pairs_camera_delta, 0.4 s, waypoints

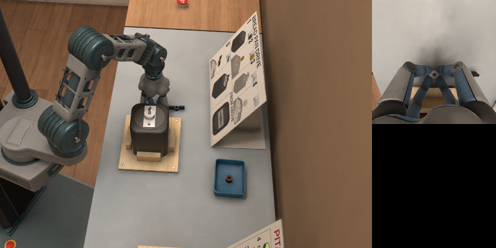R -114 -72 1722, -3 60 80, 70 58 -42, 19, tips 0 -19 157, 20 0 157, 0 19 157, -18 0 157. Base. Camera 1360, 3 -60 -80

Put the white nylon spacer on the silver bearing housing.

position x=+2 y=-59 z=-147 grip=-14 thumb thumb_x=+0 thumb_y=+3 thumb_z=-1 index index_x=-7 index_y=+0 index_z=-3 middle middle_x=+0 middle_y=-6 middle_z=-3 ring ring_x=+7 ring_y=+0 ring_z=-3 | base forward=+0 left=+0 turn_left=+0.0
